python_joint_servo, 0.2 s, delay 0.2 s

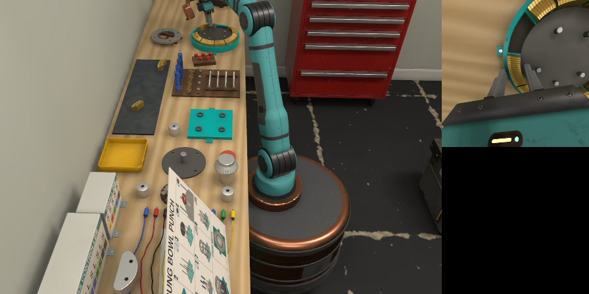R joints 48 20 79 -9 82 -81, 572 -613 55, -13 -9 -99, -57 83 0, 38. Camera -95 1352 1061, 22 -71 -67, -95 -30 1
arm.servo_j([0.831, 0.355, 1.374, -0.162, 1.429, -1.407])
arm.gripper.move(0.038)

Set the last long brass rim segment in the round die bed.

arm.servo_j([0.754, 0.270, 1.441, -0.135, 1.434, -1.478])
arm.gripper.move(0.041)
